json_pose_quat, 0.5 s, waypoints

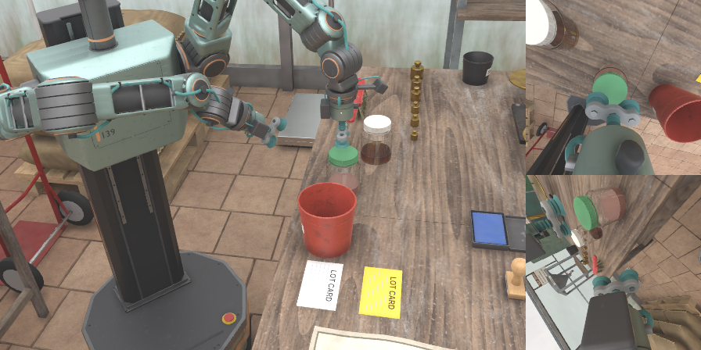R 359 276 1013, 6 77 -64, -5 -64 -77, 40. L 475 380 1013, 1 1 -100, 76 -65 0, 40. Camera 1348 -309 1711, -72 39 -58, 52 85 -8
{"right": {"position": [0.359, 0.276, 1.013], "rotation": [0.425, -0.904, 0.038, -0.016], "gripper": 0.040}, "left": {"position": [0.475, 0.380, 1.013], "rotation": [0.001, -0.907, -0.421, -0.008], "gripper": 0.040}}

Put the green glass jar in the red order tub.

{"right": {"position": [0.358, 0.275, 1.013], "rotation": [0.426, -0.904, 0.037, -0.016]}, "left": {"position": [0.476, 0.379, 0.997], "rotation": [-0.002, -0.908, -0.418, 0.000]}}
